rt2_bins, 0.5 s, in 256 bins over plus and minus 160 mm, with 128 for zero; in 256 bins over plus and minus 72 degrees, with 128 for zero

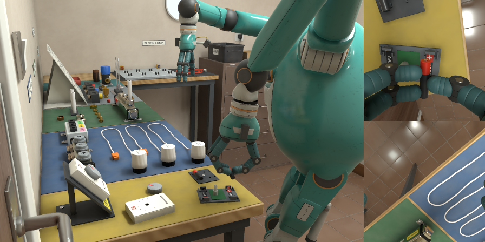R 437 43 203, 0 0 -100, 0 100 0, 126, tips 0 -75 146, 12 74 147, -12 74 147. L 205 497 53, 13 6 -99, -92 -36 -14, 4, tips 0 11 129, 12 -10 129, -12 -10 129. Camera 125 1182 399, 27 -91 -30, -96 -28 1

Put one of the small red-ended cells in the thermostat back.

0 128 128 128 128 128 128 0 128 128 128 128 128 128 128 128 128 125 133 116 128 128 128 255 128 128 128 128 128 128 128 128 128
